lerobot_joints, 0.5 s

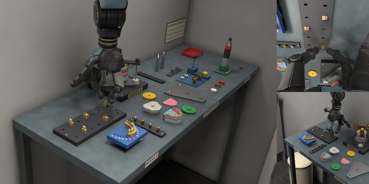R joints -44 82 -26 84 61 30 -35, 676 281 61, -1 -1 -100, 96 29 -1, 23, tips 0 -24 176, 30 121 160, 0 22 178, -30 124 157. Torso joints 859. Camera -159 841 589, 68 -57 -45, -60 -79 9
{"j1.pos": -43.6, "j2.pos": 82.1, "j3.pos": -26.3, "j4.pos": 84.3, "j5.pos": 61.1, "j6.pos": 30.0, "j7.pos": -34.9, "grip.pos": 15, "thumb_x.pos": 0.0, "thumb_y.pos": -24.2, "thumb_z.pos": 176.1, "index_x.pos": 30.3, "index_y.pos": 121.4, "index_z.pos": 159.9, "middle_x.pos": 0.0, "middle_y.pos": 21.7, "middle_z.pos": 177.6, "ring_x.pos": -30.3, "ring_y.pos": 124.4, "ring_z.pos": 157.1, "t1.pos": 858.7}

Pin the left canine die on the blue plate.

{"j1.pos": -42.8, "j2.pos": 84.4, "j3.pos": -25.5, "j4.pos": 82.3, "j5.pos": 62.7, "j6.pos": 28.7, "j7.pos": -36.0, "grip.pos": 15, "thumb_x.pos": 0.0, "thumb_y.pos": -24.1, "thumb_z.pos": 176.2, "index_x.pos": 30.3, "index_y.pos": 125.1, "index_z.pos": 156.4, "middle_x.pos": 0.0, "middle_y.pos": 21.8, "middle_z.pos": 177.5, "ring_x.pos": -30.3, "ring_y.pos": 124.1, "ring_z.pos": 157.3, "t1.pos": 859.2}
